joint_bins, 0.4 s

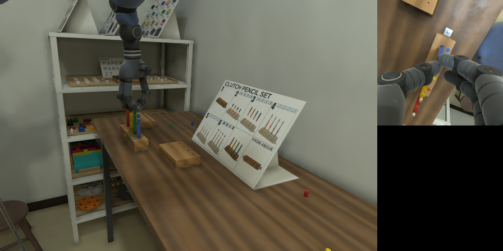R joints 119 22 -116 124 -65 11 -1, 615 -28 170, 6 0 -100, -98 -17 -6, 0, tips 0 -10 176, 15 6 175, -15 17 178. Torso joints 628. Base. Camera 178 -846 412, 62 72 -32, 77 -64 5

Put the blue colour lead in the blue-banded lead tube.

128 128 128 128 128 128 128 25 128 119 128 128 137 129 128 134 128 128 128 128 128
